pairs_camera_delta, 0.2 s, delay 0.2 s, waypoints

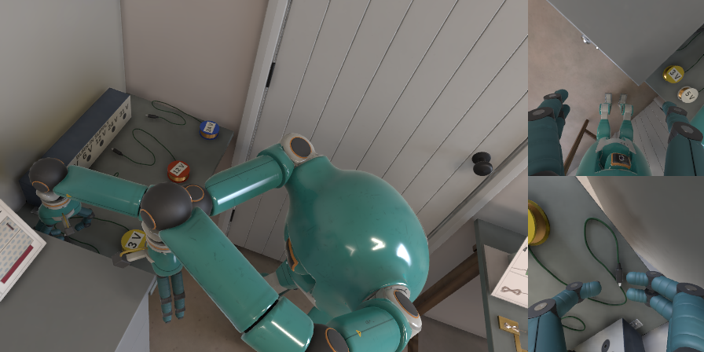R -497 146 990, -20 63 75, -78 35 -51, 30, tips 0 -27 130, 12 21 131, -12 21 131. L -190 192 739, -21 63 75, -38 -76 53, 126, tips 0 75 145, 12 -74 147, -12 -74 147. Base. Camera 986, 21 -63 -75

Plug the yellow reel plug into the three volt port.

R: position x=-1 y=+1 z=-1 rotation rx=+0.0 ry=+0.0 rz=+0.0 grip=-7 thumb thumb_x=+0 thumb_y=+6 thumb_z=-1 index index_x=+0 index_y=-4 index_z=-1 middle middle_x=+0 middle_y=-4 middle_z=-1 | L: position x=+0 y=+0 z=+0 | base forward=+0 left=+0 turn_left=+0.0
